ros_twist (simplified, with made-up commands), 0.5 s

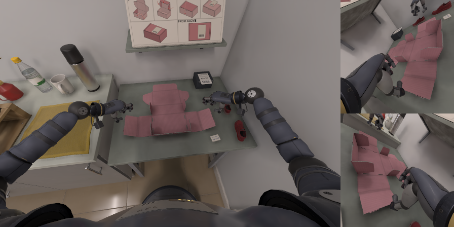R 558 -248 109, 12 24 -96, 53 80 26, 29, tips 16 16 107, 16 77 108, 6 44 75, -10 40 66, -22 39 60. L 531 210 109, 14 -22 -97, -63 73 -26, 29, tips 16 -16 107, 16 -78 107, 6 -44 74, -10 -40 66, -21 -39 59. Base. Head -3 54. Camera 124 -4 671, 59 -3 -81, -5 -100 0

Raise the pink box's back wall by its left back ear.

right_twist: {linear: {x: 0.000, y: 0.000, z: 0.000}, angular: {x: 0.00, y: 0.00, z: 0.00}}
right_gripper: {position: 0.029}
right_thumb: {thumb_x: 0.000, thumb_y: 0.000, thumb_z: 0.000}
right_index: {index_x: 0.000, index_y: 0.000, index_z: 0.000}
right_middle: {middle_x: 0.000, middle_y: 0.000, middle_z: 0.000}
right_ring: {ring_x: 0.000, ring_y: 0.000, ring_z: 0.000}
right_little: {little_x: 0.000, little_y: 0.000, little_z: 0.000}
left_twist: {linear: {x: 0.000, y: 0.000, z: 0.000}, angular: {x: 0.00, y: 0.00, z: 0.00}}
left_gripper: {position: 0.093}
left_thumb: {thumb_x: -0.003, thumb_y: 0.052, thumb_z: 0.035}
left_index: {index_x: 0.009, index_y: -0.055, index_z: 0.034}
left_middle: {middle_x: -0.006, middle_y: -0.107, middle_z: 0.104}
left_ring: {ring_x: -0.008, ring_y: -0.108, ring_z: 0.115}
left_little: {little_x: -0.011, little_y: -0.078, little_z: 0.094}
cmd_vel: {linear: {x: 0.000, y: 0.000}, angular: {z: 0.000}}
head: {pan: 0.00, tilt: 0.00}
